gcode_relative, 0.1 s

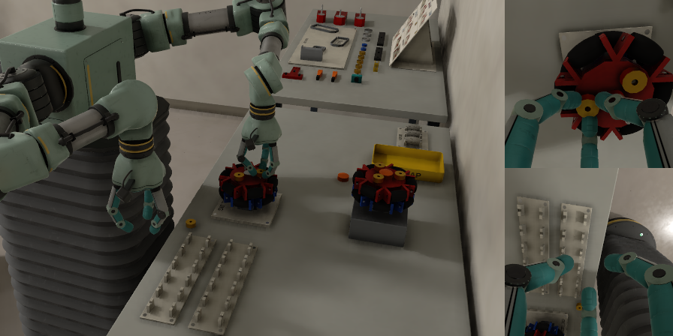R 343 -298 1019, 0 0 -100, -95 30 0, 39, tips 0 -27 147, 24 13 147, -24 14 146. L 449 98 937, 0 0 -100, -86 -51 0, 18, tips 0 16 145, 15 -9 146, -16 -8 146. Base. Camera 804 -1086 1651, -26 83 -50, 95 32 2

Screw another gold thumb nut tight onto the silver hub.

T1 G91 G1 X0.0 Y0.0 Z0.0 A0.0 B0.0 C0.0 S38.3
T2 G91 G1 X-0.3 Y0.3 Z0.0 A0.0 B0.0 C-12.6 S3.1
